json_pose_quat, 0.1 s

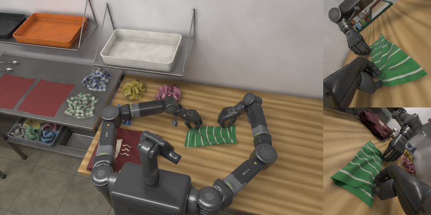R 600 -239 16, -1 6 -100, -23 97 6, 10, tips 15 36 124, 21 61 125, 4 60 125, -12 60 121, -28 61 109. L 551 -67 16, 2 -5 -100, -24 97 -6, 15, tips 15 -32 124, 21 -63 126, 4 -62 125, -12 -62 122, -27 -64 109. Base. Camera -302 -254 1293, 58 24 -78, 27 -96 -10
{"right": {"position": [0.600, -0.239, 0.016], "rotation": [0.003, 0.115, -0.993, -0.030], "gripper": 0.010, "thumb": [0.015, 0.036, 0.124], "index": [0.021, 0.061, 0.125], "middle": [0.004, 0.060, 0.125], "ring": [-0.012, 0.060, 0.121], "little": [-0.028, 0.061, 0.109]}, "left": {"position": [0.551, -0.067, 0.016], "rotation": [0.005, -0.124, 0.992, -0.027], "gripper": 0.015, "thumb": [0.015, -0.032, 0.124], "index": [0.021, -0.063, 0.126], "middle": [0.004, -0.062, 0.125], "ring": [-0.012, -0.062, 0.122], "little": [-0.027, -0.064, 0.109]}, "base": [0.000, 0.000, 0.000]}

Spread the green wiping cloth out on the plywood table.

{"right": {"position": [0.600, -0.242, 0.014], "rotation": [0.003, 0.115, -0.993, -0.029], "gripper": 0.023, "thumb": [0.016, 0.025, 0.125], "index": [0.021, 0.063, 0.125], "middle": [0.004, 0.062, 0.125], "ring": [-0.012, 0.063, 0.122], "little": [-0.027, 0.065, 0.109]}, "left": {"position": [0.551, -0.065, 0.015], "rotation": [0.005, -0.124, 0.992, -0.026], "gripper": 0.024, "thumb": [0.015, -0.026, 0.124], "index": [0.021, -0.067, 0.125], "middle": [0.004, -0.065, 0.125], "ring": [-0.012, -0.065, 0.122], "little": [-0.027, -0.066, 0.109]}}
